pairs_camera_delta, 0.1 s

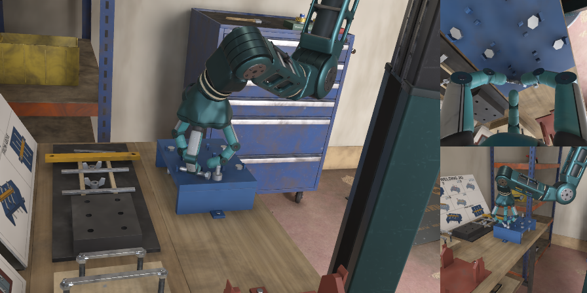R -40 39 818, -13 91 40, 72 36 -59, 29, tips 0 -23 137, 20 11 137, -19 11 136. Base. Camera 442, 13 -91 -40

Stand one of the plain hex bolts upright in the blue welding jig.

position x=-1 y=+9 z=+5 grip=-1 thumb thumb_x=+0 thumb_y=+0 thumb_z=+0 index index_x=+0 index_y=+0 index_z=+0 middle middle_x=+0 middle_y=+0 middle_z=+0 | base forward=+0 left=+0 turn_left=+0.0
